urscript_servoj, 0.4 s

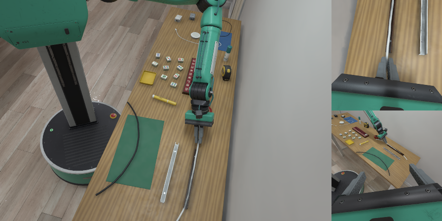R joints 55 40 -28 102 -71 86 -58, 578 -158 1224, -2 85 -53, 94 19 28, 110. L joints 63 77 -102 100 50 -21 -172, 554 484 829, 56 -13 -82, -58 -77 -27, 6. Torso joints 718. Camera 978 116 1695, -56 26 -79, 34 94 8
servoj([0.9520, 0.7060, -0.4893, 1.7751, -1.2437, 1.4984, -1.0199]) # right
rq_move(0) # right
servoj([1.0977, 1.3413, -1.7818, 1.7412, 0.8722, -0.3651, -3.0034]) # left
rq_move(242) # left
set_torso([0.718])

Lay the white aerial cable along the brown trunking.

servoj([0.9541, 0.7059, -0.4891, 1.7752, -1.2428, 1.4994, -1.0180]) # right
servoj([1.1054, 1.3467, -1.8074, 1.7353, 0.8701, -0.3374, -2.9947]) # left
rq_move(254) # left
